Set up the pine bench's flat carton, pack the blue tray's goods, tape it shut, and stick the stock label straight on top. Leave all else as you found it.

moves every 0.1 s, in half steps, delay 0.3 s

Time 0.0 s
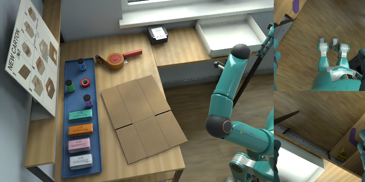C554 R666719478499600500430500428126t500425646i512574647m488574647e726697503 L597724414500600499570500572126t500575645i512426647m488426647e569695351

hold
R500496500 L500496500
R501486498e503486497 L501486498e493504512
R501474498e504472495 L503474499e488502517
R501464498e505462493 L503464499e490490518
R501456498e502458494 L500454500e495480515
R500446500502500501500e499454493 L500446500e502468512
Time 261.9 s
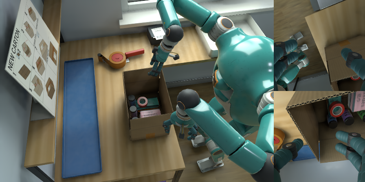C554 R518717444463593503492499400054t500464646i512535647m488535647e539667518 L539717357500600499404500529073t500546646i512456646m488456647e589673303

B486513479
hold
hold
hold
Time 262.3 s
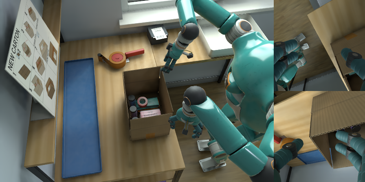C554 R531717448463593506482500402054t500464646i512535647m488535647e559667519 L543717359500600499407500538073t500546646i512456646m488456647e587673301

hold
hold
hold
hold
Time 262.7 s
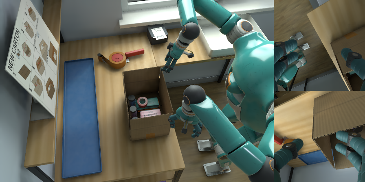C554 R530718449463593506482500402054t500464646i512535647m488535647e559667520 L542717360500600499407501538073t500546646i512456646m488456647e587673301

hold
R481488489491496511500t500493500i500507500m500507500 L494498508502506501500t500508500i500492500m500492500
R463474480481492524500t500489500i500511500m500511500 L489496515503514503500t500516500i500483500m500484500
R458470477478490530500 L488496519503516503500t500523500i500481501m500477500
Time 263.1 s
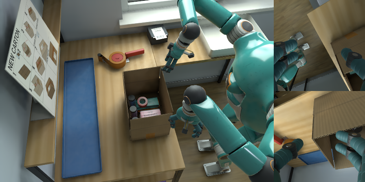C554 R530718449463593506482500402054t500464646i512535647m488535647e559667520 L543717359500600499407500538073t500546646i512456646m488456647e587673301

R455470478478490530500 L488496519503516503500t500522500i500477500m500477500
R454470476478490530500 L488494519503516503500
R454470476478490530500 L486494518503516503500m500493499
R456472476476490529500 L486494518505516504500t500503499
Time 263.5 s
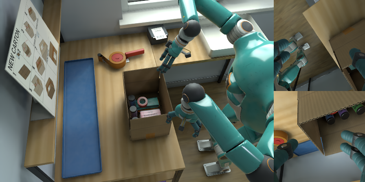C554 R521711444446584490490482402074t500454646i512545647m488545647e561668524 L540716363498600501412498548117t500568646i512435647m488433647e585673303

R456472476476490529500 L488496519506516502500t500501500
R456472476478490530500 L488496519504516502500
R456472476478490530500e505516513 L488496519503516503500
R456472476478490530500e504514511 L488494519503516503500
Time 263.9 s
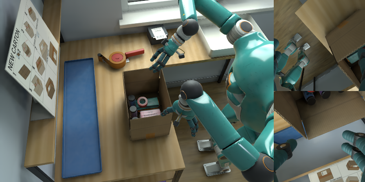C554 R511704438431567473503465406075t500453646i512546647m488546647e563672528 L537715367496600505419494558126t500575646i512426647m488426647e583674305

R456472476477490527500e499524508 L488494517503516503500
R454472476476490529500e493532506 L487496516505516504500
R454474476478490530500 L486496518505516504500
R458474475480488531500 L488496519503516503500t500500499
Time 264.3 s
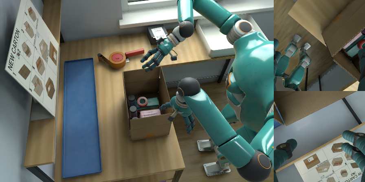C554 R502698433422548460517455412075t500453646i512546647m488546647e563674529 L535714371495600507426491566126t500575646i512426647m488426646e581674307

R461476479481486529500 L490496518503516503500
R469478480485482529500 L491496516503516503500
R475482483489478530500 L492496514501518503500
R482486486494476530500 L494498513501518503500
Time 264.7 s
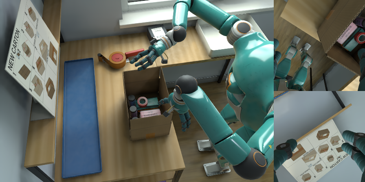C554 R491691427418520446537447424075t500453646i512546647m488546647e561684530 L532713375493599511436487576126t500575646i512426647m488426646e578675309

R488490488497474527500 L497498512501516503500
R496492489500474526500 L499498508499514502500
R500496491502472525500 L499498508499514502500
R503498493505472524500 L499498508499514502500
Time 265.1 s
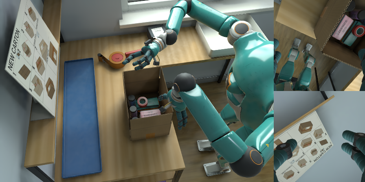C554 R488688424425502434557452433075t500453646i512546647m488546647e561690531 L531712378492599513445485582126t500575645i512426647m488426646e576675311

R507498494507472525500 L501500507499514502500
R509500495507472523500 L502500505499514502500
R509502495510472522500 L501500507499514502500
R511502496513472521500 L500500509499514502500
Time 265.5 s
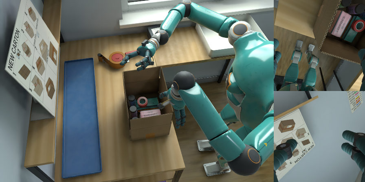C554 R488687421443491418580469448075t500453646i512546647m488546647e562698532 L531712380492599513456485589126t500575645i512426647m488426646e575676312

R510506498515474522500 L500500511499514502500
R510508498519476521500 L499500513498512504500
R509510500522476519500 L498502514497512503500
R508512501525478517500 L496502518497512503500
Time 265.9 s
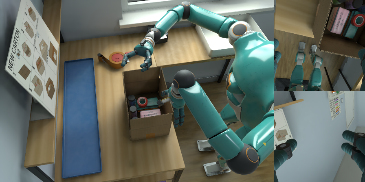C554 R491687420463492408592487464075t500453646i512546647m488546647e561700531 L531712381492599513466485593126t500575645i512426647m488426646e574676313

R508518501528482516500 L496502520497512503500
R510518502531486514500 L495504522497510503500
R509520504532488512500 L494504524495510502500
R507524505534492513500 L491504525495508502500e488490523
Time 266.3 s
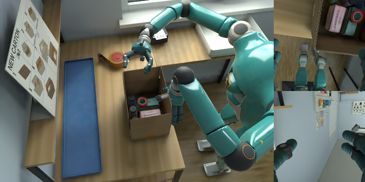C554 R493691420478506403598506479075t500453646i512546647m488546647e559693529 L530712385491599511475487596126t500575645i512426647m488426646e572676316

R507526505535494511500 L490506524497506503500e488492523
R506524507537498510500 L491506526496506505500
R506528507538500508500 L491506526494506504500
R507526505537500510500 L491504526495506502500
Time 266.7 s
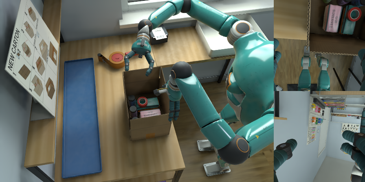C554 R495696421483525405598518487075t500453646i512546647m488546647e559687528 L528713390490599509480489597126t500575645i512426647m488426646e569675320

R507530505538500508500 L489506526497506503500
R505530504536500507500 L489506526496506505500
R507528505536500507500 L490504528496504505500
R506530507538502508500 L490506528495504502500
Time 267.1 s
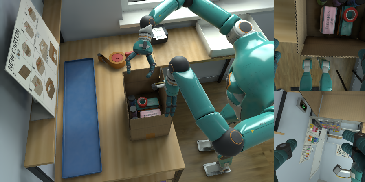C554 R496702423481549415596527494075t500453646i512546647m488546647e560676526 L526714395489599506485493599126t500575645i512426647m488426646e566674326

R507530505537502510500 L491506526495506502500
R507530505537500510500 L489506526496506505500
R505528504538502508500 L489504526496504505500
R507530505538502508500 L491506526495504502500
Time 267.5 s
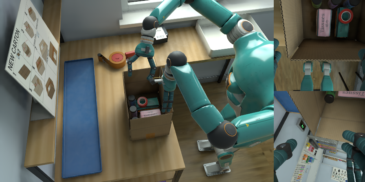C554 R498710424476571434594534503075t500453646i512546647m488546647e560666520 L524716402486599502490497599126t500575645i512426647m488426646e563674334

R507528505534500508500 L491506525495504502500
R503516503522500505500 L493504517
L498500506499502502500
hold
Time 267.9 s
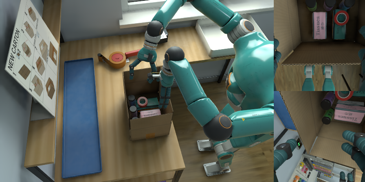C554 R499717426471585455592538512075t500453646i512546647m488546647e559659513 L521717407484599499493500600126t500575645i512426647m488426646e560674341

hold
R496546498 L504534502
R491588496 L510566502
R476594494 L523570503
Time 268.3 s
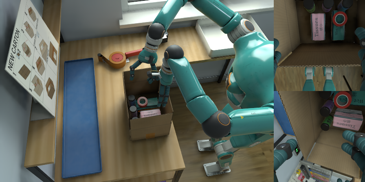C554 R499717426470586458592538513075t500453646i512546647m488546647e559659511 L521717408483599499494500600126t500575645i512426647m488426646e560674341

R461564494 L535546504502500501500
R450534494 L551520507
R445506491 L557498510
R463496495 L536492507
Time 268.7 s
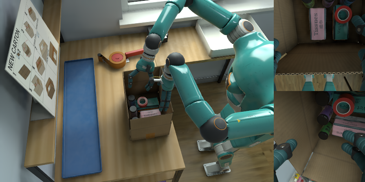C554 R494735425471586458592537513075t500453646i512546647m488546647e553667508 L526730409483599499494500600126t500575645i512426647m488426646e560680339

R489492500t500495500 L510494502
R522462505t500493500 L479474498
R546428509498500499500t500491500 L456448492t500500501
R553416519495498496500t500492499e536454537 L452434486504500500500
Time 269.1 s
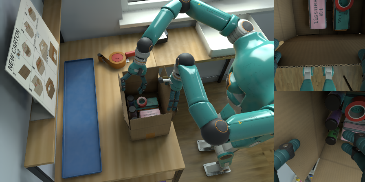C554 R487735424471586458592537513070t500459646i512546647m488546647e551670505 L533729410483598499493500600126t500575645i512426647m488426646e560679338

R547426532493496491500t500498500e536474548 L456438481508498501500
R533458549486492483500t500502500e529506558 L467460470513498501500
R520490565480490476500 L478482464517496501500
R510508572476488474500 L483494460519496502500t500500499e520512443
